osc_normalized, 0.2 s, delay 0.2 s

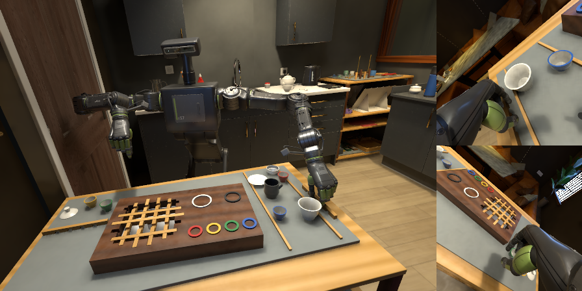R 424 -174 195, 0 0 -100, 94 35 0, 6, tips 15 31 124, 16 62 125, 6 43 74, -10 40 66, -22 39 60. L 494 539 31, 0 0 -100, -95 -32 0, 16, tips 15 -25 125, 15 -68 126, 6 -44 74, -10 -41 66, -22 -39 59. Base. Camera 1158 303 536, -91 -14 -39, -12 99 -7

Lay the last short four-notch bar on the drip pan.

[0.000, 0.000, 0.000, 0.000, 0.000, 0.000, 0.88, 0.000, 0.000, 0.000, 0.000, 0.000, 0.000, 0.000, 0.000, 0.000, 0.000, 0.000, 0.000, 0.000, 0.000, 0.000, -0.014, 0.006, 0.073, 0.012, -0.004, 0.196, 0.66, 0.000, 0.000, 0.000, 0.000, 0.000, 0.000, 0.000, 0.000, 0.000, 0.000, 0.000, 0.000, 0.000, 0.000, 0.000, 0.000, 0.000, 0.000]
